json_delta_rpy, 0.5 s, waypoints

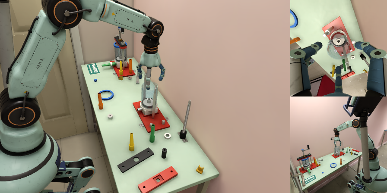R 501 78 200, 1 0 -100, 51 -86 1, 95, tips 0 -55 147, 48 27 147, -48 28 147. Base. Camera 158 -691 741, 31 73 -60, 93 -36 3

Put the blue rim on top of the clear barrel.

{"arm": {"position": {"x": -58.3, "y": 68.9, "z": 32.0}, "rotation": {"roll": 0.3, "pitch": 0.1, "yaw": 4.3}, "grip": 0.68, "thumb": {"thumb_x": 0.0, "thumb_y": -0.4, "thumb_z": 0.0}, "index": {"index_x": 0.6, "index_y": 0.2, "index_z": 0.0}, "middle": {"middle_x": -0.6, "middle_y": 0.2, "middle_z": 0.0}}, "base": {"forward": 0.2, "left": 0.0, "turn_left": 0.0}}
